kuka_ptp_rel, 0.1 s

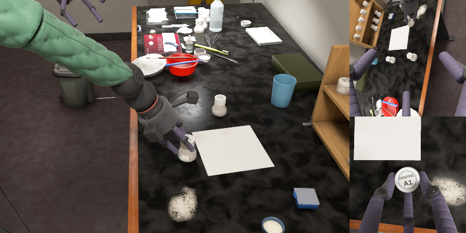R joints -10 43 32 66 116 -20 24, 720 -36 93, 53 7 -85, 54 -79 27, 41. L joints 25 -7 20 112 53 43 49, 499 248 331, 55 -58 -60, -81 -54 -22, 102. Torso joints 193. Camera 635 -721 684, 7 80 -59, 100 -9 0

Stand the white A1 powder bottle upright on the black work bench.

R: PTP_REL {A1 -0.49, A2 -1.51, A3 3.36, A4 -0.55, A5 -3.68, A6 0.98, A7 2.95}
R: GRIP(33.1)
